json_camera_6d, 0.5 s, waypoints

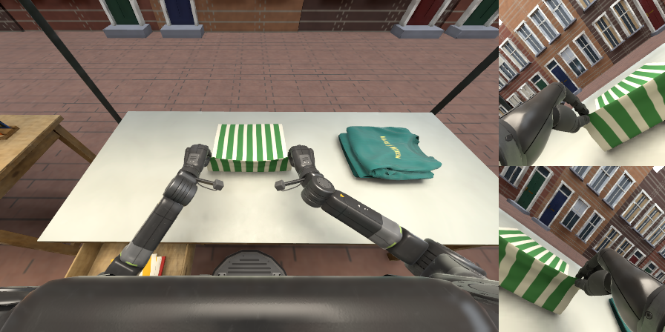R 166 -36 665, -4 -3 100, -5 -100 -3, 0, tips 15 42 125, 19 54 126, 2 48 126, -12 47 121, -28 50 109. L -163 -39 661, 5 -3 100, -6 100 3, 0, tips 15 -36 125, 20 -51 126, 9 -51 127, -13 -47 121, -27 -49 109. Base. Head 0 54. Camera 1445, 0 -58 -81
{"right": {"position": [0.166, -0.036, 0.665], "rotation": [-0.998, 0.050, -0.035, -0.049, -0.998, -0.031], "gripper": 0.000, "thumb": [0.015, 0.042, 0.125], "index": [0.019, 0.054, 0.126], "middle": [0.002, 0.048, 0.126], "ring": [-0.012, 0.047, 0.121], "little": [-0.028, 0.050, 0.109]}, "left": {"position": [-0.163, -0.039, 0.661], "rotation": [0.997, 0.060, -0.048, -0.059, 0.998, 0.030], "gripper": 0.000, "thumb": [0.015, -0.036, 0.125], "index": [0.020, -0.051, 0.126], "middle": [0.009, -0.051, 0.127], "ring": [-0.013, -0.047, 0.121], "little": [-0.027, -0.049, 0.109]}, "base": [0.000, 0.000, 0.000], "head": [0.001, 0.942]}

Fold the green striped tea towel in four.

{"right": {"position": [0.165, 0.008, 0.680], "rotation": [-0.998, 0.050, -0.036, -0.050, -0.999, -0.010], "gripper": 0.000, "thumb": [0.019, 0.074, 0.108], "index": [0.020, 0.035, 0.118], "middle": [0.005, 0.038, 0.120], "ring": [-0.012, 0.047, 0.121], "little": [-0.028, 0.049, 0.109]}, "left": {"position": [-0.163, 0.005, 0.676], "rotation": [0.997, 0.065, -0.042, -0.065, 0.998, 0.008], "gripper": 0.000, "thumb": [0.019, -0.071, 0.108], "index": [0.019, -0.031, 0.116], "middle": [0.005, -0.039, 0.120], "ring": [-0.013, -0.047, 0.121], "little": [-0.027, -0.049, 0.109]}, "base": [0.000, 0.000, 0.000], "head": [-0.001, 0.941]}
